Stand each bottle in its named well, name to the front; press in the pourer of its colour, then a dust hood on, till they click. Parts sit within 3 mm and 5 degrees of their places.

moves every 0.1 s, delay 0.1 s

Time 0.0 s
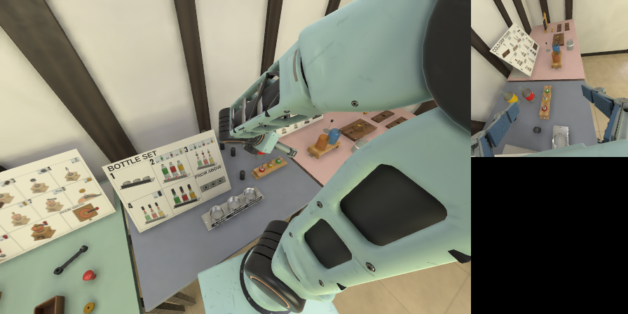C548 R533608356550567555575500433138e532504259

hold
B499499502
B496495507
B493490514
B490484521
B487479527
B483475532
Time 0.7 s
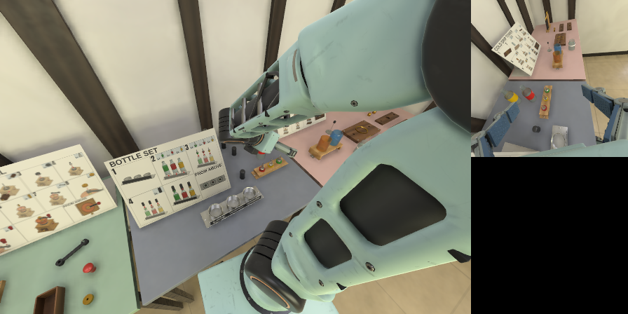C548 R534608356550567555574500433138e532504259

B481472537
B479469541
B478466545
B477464548
B476463550
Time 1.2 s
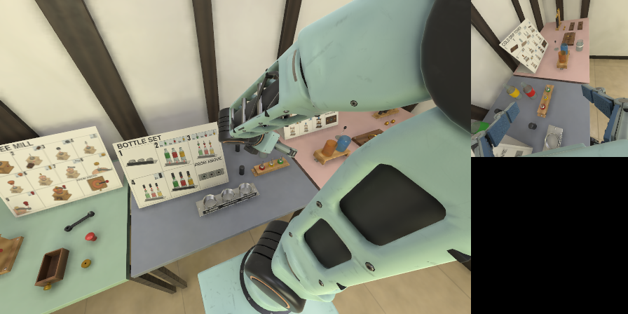C548 R534608356550567555574499433138e532504259

B476463549
B476462549
B477463548
B478466545
B480469542
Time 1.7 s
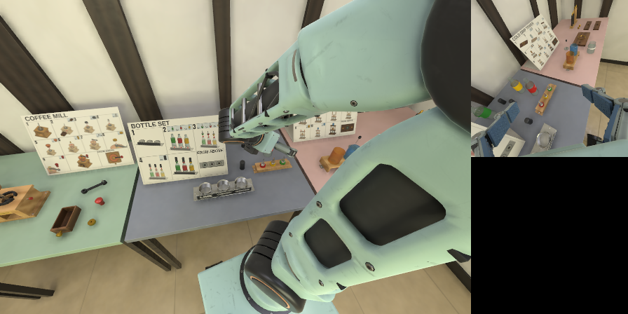C548 R533608356550567555574500433138e532504259

B482472538
B484475533
B486480527
B489485521
B493489514
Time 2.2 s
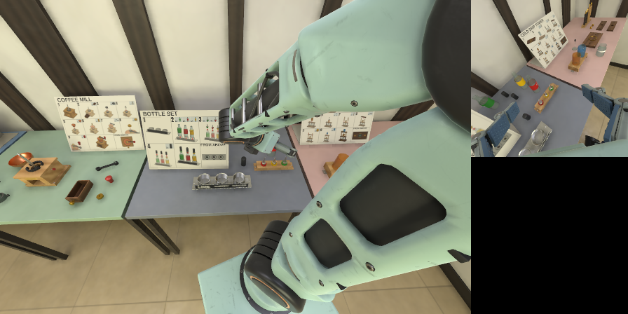C548 R533608356550567555575500433138e532504259

B496494508
hold
hold
hold
hold
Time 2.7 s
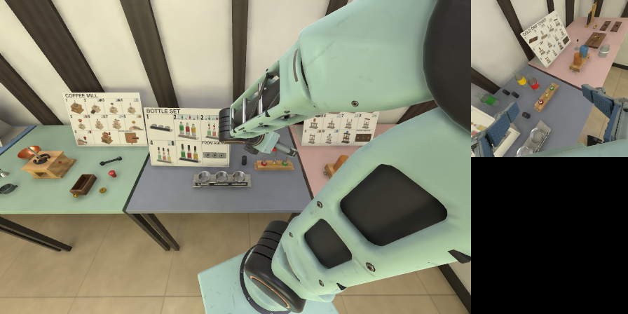C548 R534608356550567555575500433138e532504259

hold
hold
R500502505502504505500
R501505510505509511491
R502508515509516518500
R502511519511521524483
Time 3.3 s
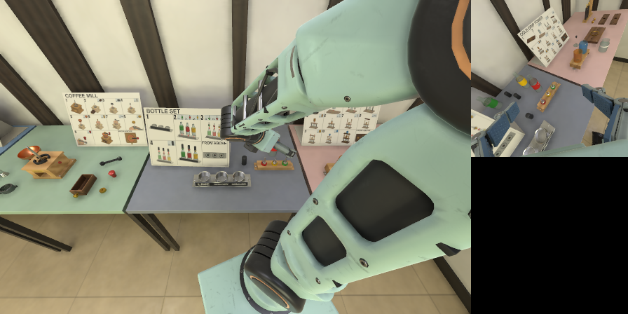C548 R534609358548569554570508429137e531504260

R502513520511523526500
R503513520511525527487
R503513520511526527500
R503513519511526527486
R502513517511526527500
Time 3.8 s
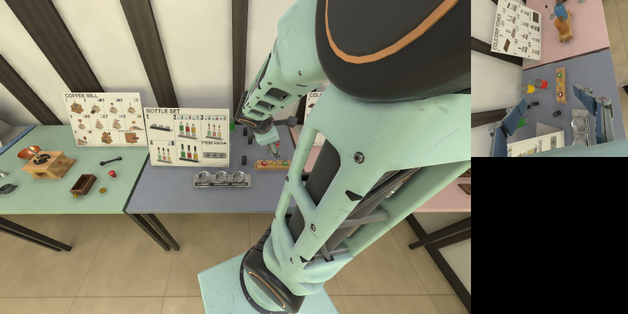C548 R535616369536579550518547413110e522504268

R503512515510527526486
R503511514509527525500
R502510514509528526486
R502509513509528525500
R503508512508529525487
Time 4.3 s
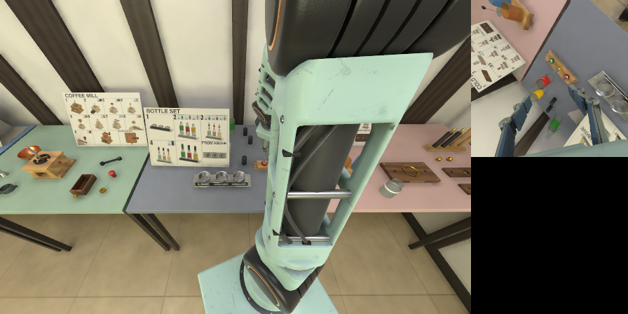C548 R536623377521584550449553432085e516505277

R503508511508530525500
R503507510507530525487
R502506509507530525500
R502505508507531525492
R502504508506530524500
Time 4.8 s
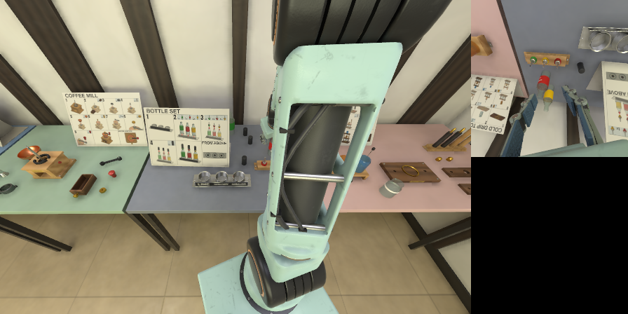C548 R538627383511584553404523483062e519506284

R502504507506530524500
R503504507506531524500
R503503506505531524500
R502503506504530525500
R503503506504531525500
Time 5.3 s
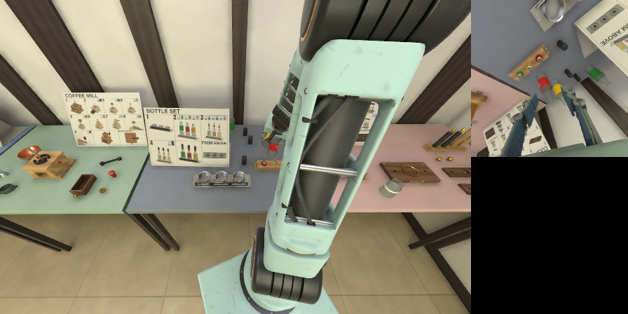C548 R540629387506582557411478540058e526508288

R504502506504530524500
R503503506504531524500
R504503506504531524500
R503503506504530524500
R504503507504531524500
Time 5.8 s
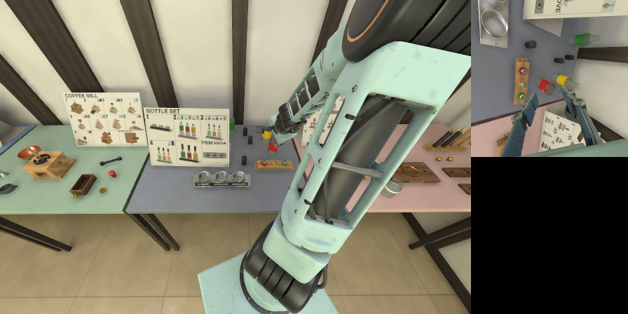C548 R542631390503580560459446574058e540510289

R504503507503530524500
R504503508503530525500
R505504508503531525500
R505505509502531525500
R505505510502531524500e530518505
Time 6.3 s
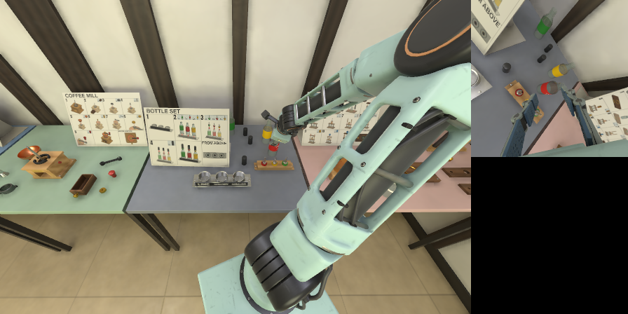C548 R544633394503578563540441571058e558516290

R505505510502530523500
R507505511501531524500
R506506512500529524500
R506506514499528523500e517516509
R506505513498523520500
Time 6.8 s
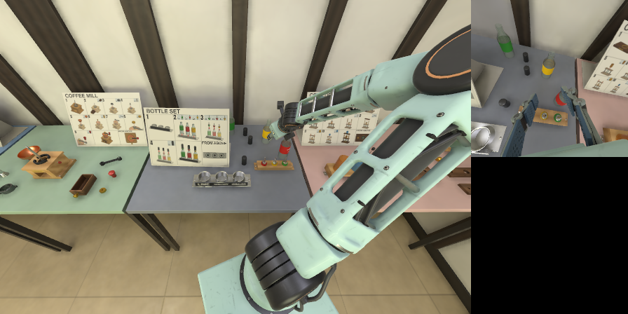C548 R547636400504579562591472530058e571525294

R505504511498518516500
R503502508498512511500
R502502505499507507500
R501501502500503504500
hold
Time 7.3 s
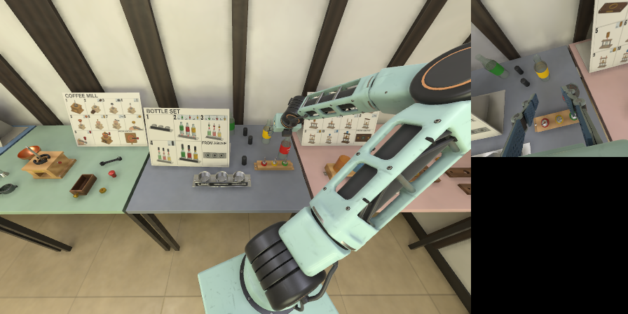C548 R549638405501582558600499500058e576531297

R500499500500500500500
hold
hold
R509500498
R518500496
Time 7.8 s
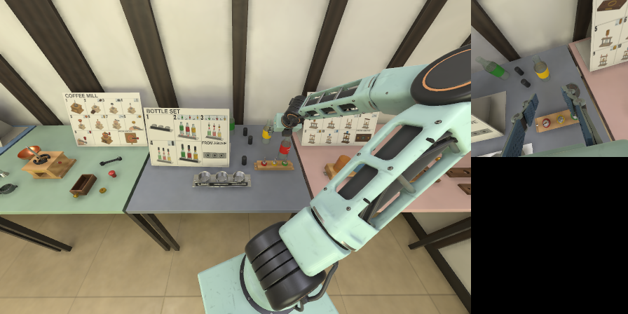C548 R550638405500582558600500499058e576531297

R525502495
R526505497500500500495e514509491
R524510502e514513497
R520513507500500500492e512515504
R513514511500501499500e507513510
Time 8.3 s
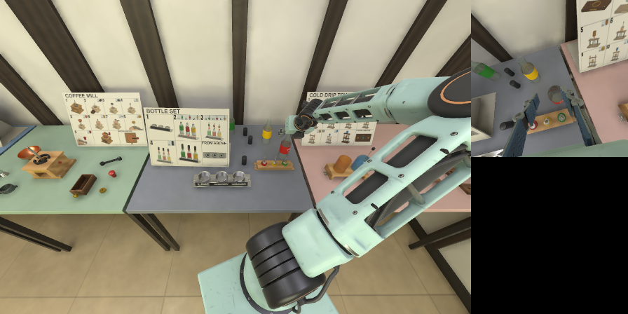C548 R562641405500582558600501499052e582535293

R506513511500502499493e501509513
R501509509500502500500
R501505506500501500471
R501502503500499500500
R500500501500498500500
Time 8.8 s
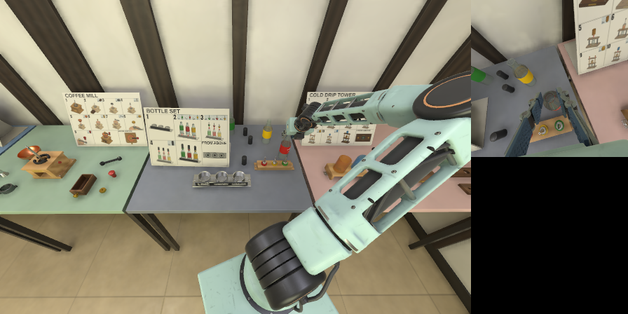C548 R565646409501582557600500497029e584540298

hold
hold
R499489499
R496476498501501500500
R484464495500505500500
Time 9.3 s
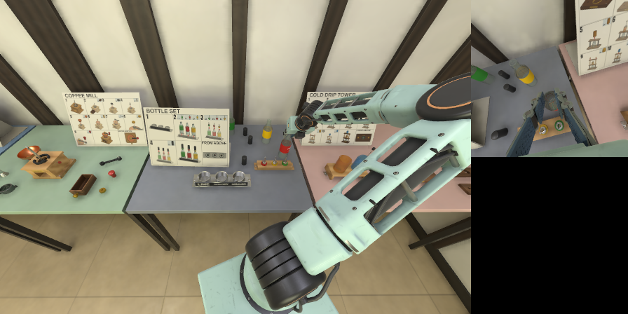C548 R565643409501582558600500499025e584540297

R471459491500509500500
R460461488500513499500e457461495
R452466485500516500500
R448476482500517500500
R445486477500518500500
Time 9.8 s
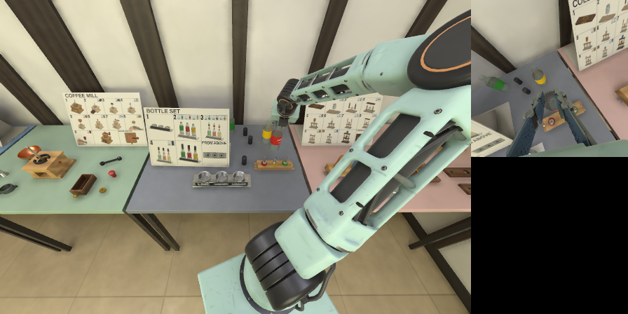C548 R546624403514582556597500476025e566522293

R446496474500517500500e460486508
R446503472499517501500e468494514
R447508472499518501500e471500520
R447510472500517501500e472505526
R447511471500517501500e472509530
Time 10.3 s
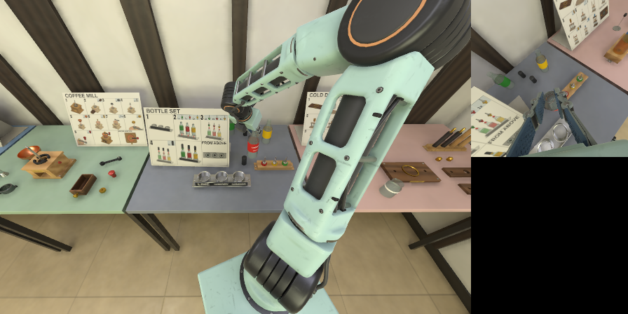C548 R516623388532581549584500446025e543515299

R447512471500517501500e470513534
R449513473499517501500
R453512475499515501500
R460511478500513501500
R469510483500510500500
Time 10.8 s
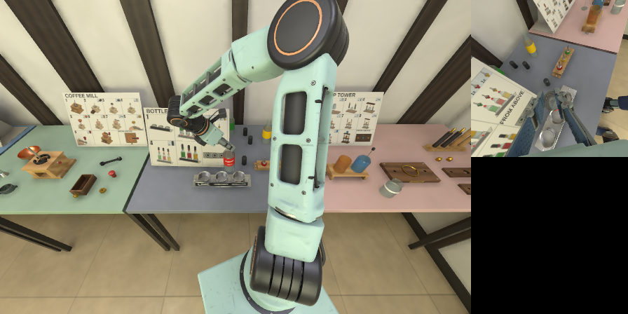C548 R489630373545582537564500423025e526522316

R478508488500507500500e483513515
R487507493500505501500
R494506497
R499505499
R500504500
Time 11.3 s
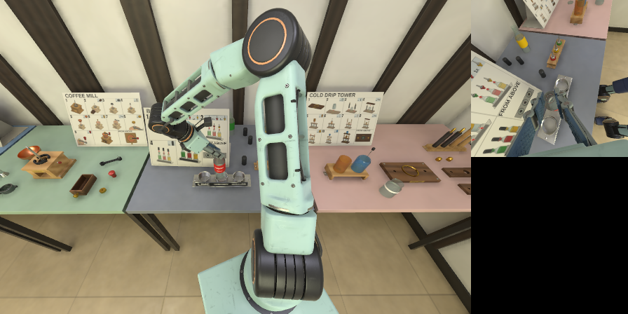C548 R481634368548582532555500417025e517528323

R500503500
hold
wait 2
R501500501
R502502501500501500500
R503504500
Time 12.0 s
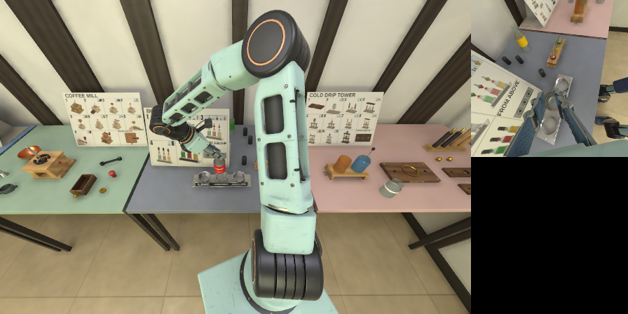C548 R481636368548582532555500417025e517529324

R502505500
R501505500
R500505500
R500505500
R499505499
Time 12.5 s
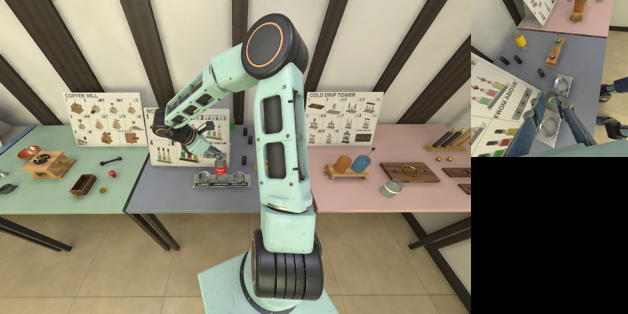C548 R482638368548582532555500416025e517530325

R499505499
R500505500
R500505500
R500506500
R500505500
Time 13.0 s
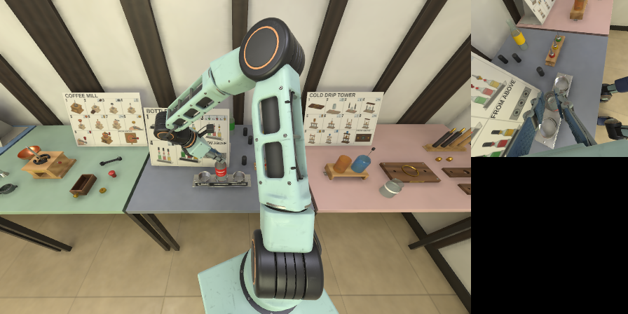C548 R482641368548582532555500416025e516531326

R500505500
R500505500
R500505500
R500505500
R500505500
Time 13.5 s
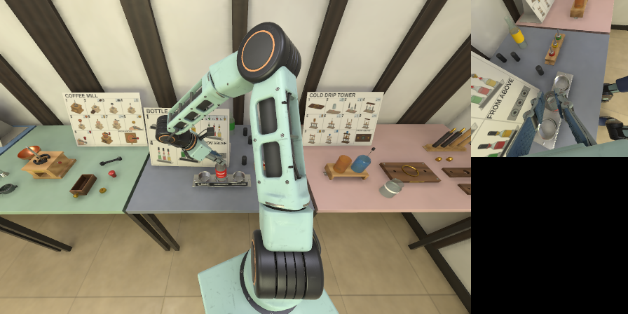C548 R482645368548582532555500416025e515533328

R500505500
R500506500
R500500500
hold
hold
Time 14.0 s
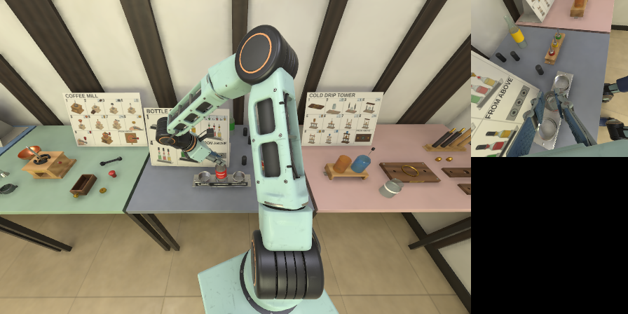C548 R482646368548582532555500416025e514534328

hold
hold
hold
R500500500500500500517
hold
hold
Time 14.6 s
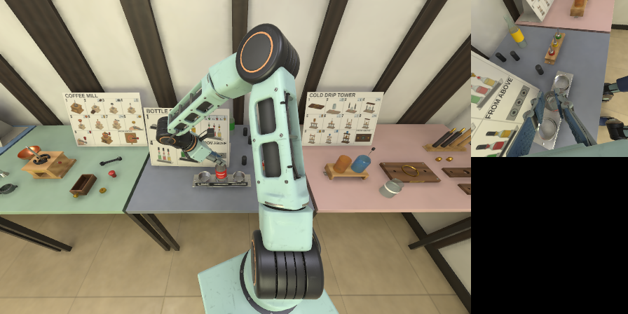C548 R482646368548582532555500416027e515533328

hold
R500497500
R500487500
R502475503500501500500
R508464511499502501500
